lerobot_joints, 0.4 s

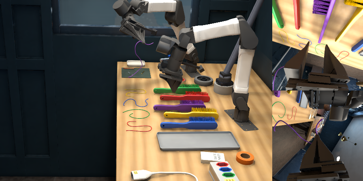R joints 22 31 55 45 29 23, 442 22 287, 1 95 -32, -49 28 83, 0. L joints 21 0 106 57 83 12, 333 166 117, 24 -22 -95, 19 97 -18, 44. Camera 918 1693 812, -24 -88 -40, -97 25 4
{"right_j1.pos": 21.8, "right_j2.pos": 30.6, "right_j3.pos": 55.2, "right_j4.pos": 45.3, "right_j5.pos": 28.9, "right_j6.pos": 23.2, "right_grip.pos": 0, "left_j1.pos": 20.5, "left_j2.pos": -0.1, "left_j3.pos": 105.7, "left_j4.pos": 57.0, "left_j5.pos": 83.1, "left_j6.pos": 12.1, "left_grip.pos": 59}

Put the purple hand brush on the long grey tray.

{"right_j1.pos": 20.8, "right_j2.pos": 36.2, "right_j3.pos": 43.5, "right_j4.pos": 56.0, "right_j5.pos": 26.7, "right_j6.pos": 29.5, "right_grip.pos": 0, "left_j1.pos": 24.9, "left_j2.pos": -1.9, "left_j3.pos": 115.3, "left_j4.pos": 51.0, "left_j5.pos": 91.3, "left_j6.pos": 14.0, "left_grip.pos": 59}
